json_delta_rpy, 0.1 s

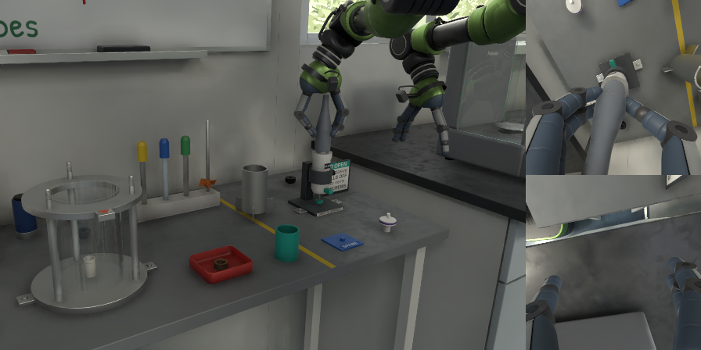R 600 -221 145, 0 0 -100, 100 0 0, 126, tips 0 -75 146, 12 74 147, -12 74 147. L 653 34 184, -4 -9 -100, 36 93 -10, 23, tips 0 20 143, 12 -21 146, -12 -21 146. Base. Camera -256 707 436, 83 -48 -31, -49 -87 3

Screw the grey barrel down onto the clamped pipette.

{"left": {"position": {"x": -0.9, "y": 0.1, "z": 0.0}, "rotation": {"roll": -0.1, "pitch": -0.1, "yaw": -11.8}, "grip": 0.07}}
